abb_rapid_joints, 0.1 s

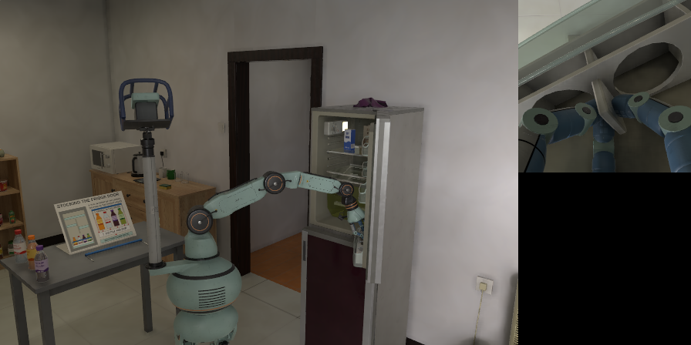R joints 100 61 44 -3 52 -7, -179 -771 1018, -21 -37 -91, 3 -93 37, 2, tips 0 -7 145, 12 8 147, -6 2 146. Torso joints 290. Base. Camera -1882 352 1761, 92 -32 -21, -32 -95 0
MoveAbsJ [99.8,60.8,44.4,-2.8,52.5,-6.6], vmax, fine, tool0;
g_MoveTo 2.2;
Set_thumb [0.0,-6.5,145.3];
Set_index [12.4,7.7,146.6];
Set_middle [-5.7,2.3,145.8];
Set_torso [289.7];
Set_base [0.0,0.0,0.0];

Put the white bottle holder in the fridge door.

MoveAbsJ [99.7,60.9,45.0,-2.8,51.8,-6.5], vmax, fine, tool0;
g_MoveTo 17.2;
Set_thumb [0.0,12.1,133.4];
Set_index [-14.5,-7.3,127.6];
Set_middle [18.2,-10.4,126.0];
